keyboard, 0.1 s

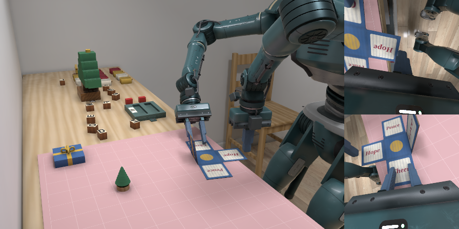R 82 441 895, 14 68 -72, -98 0 -19, 31. L 223 434 837, -1 100 1, 98 1 18, 0. Base. Camera 462, 0 37 93, 100 0 0

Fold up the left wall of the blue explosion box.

L> d1 f4 w1
